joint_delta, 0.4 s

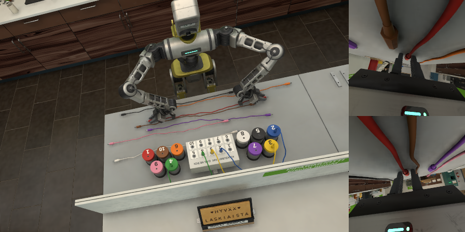R joints 96 37 -139 118 68 -100 -1, 322 -345 16, -1 -79 -62, 100 -2 0, 21. L joints 94 50 -137 118 56 -101 -12, 330 397 15, 1 79 -62, -100 2 0, 21. Torso joints 428. Base. Camera 1112 -72 1351, -50 -7 -86, 14 98 -17

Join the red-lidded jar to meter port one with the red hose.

R499500498502495501499479 L499498500497503500497483
